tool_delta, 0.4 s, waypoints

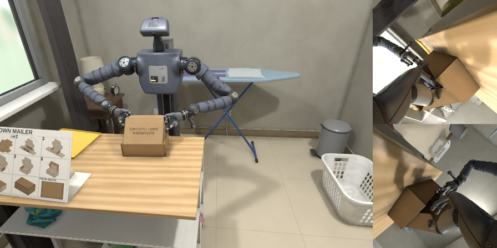R -361 629 1194, 30 9 -95, 92 25 31, 21, tips 16 28 124, 24 66 126, 6 63 124, -10 42 57, -22 42 52. L -139 639 1150, -37 4 -93, 90 -24 -36, 0, tips 15 -38 125, 25 -53 126, 6 -51 124, -11 -43 56, -22 -42 51. Base. Camera 745, -2 47 88, 100 3 0

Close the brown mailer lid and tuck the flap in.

R485444492498516507539t499480500i500518500m500520501r500497507l501498506 L502500501500501501500t499485494i496512495m500501500r500500500l501501501 B500500500
